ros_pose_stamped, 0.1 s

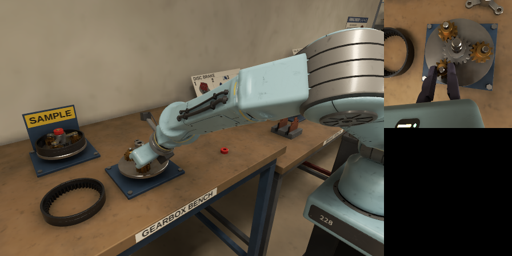R 484 -445 75, 17 -65 -74, -97 -25 0, 21. Base. Camera 741 65 431, -58 -70 -42, -77 64 1
pose: {position: {x: 0.4843, y: -0.4445, z: 0.0750}, orientation: {x: 0.739, y: -0.571, z: 0.283, w: 0.218}}
gripper: {position: 0.0210}
base: {forward: 0.0000, left: 0.0000, turn_left: 0.000}

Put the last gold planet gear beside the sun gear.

pose: {position: {x: 0.4843, y: -0.4445, z: 0.0720}, orientation: {x: 0.739, y: -0.571, z: 0.283, w: 0.218}}
gripper: {position: 0.0312}
base: {forward: -0.0001, left: 0.0000, turn_left: 0.000}
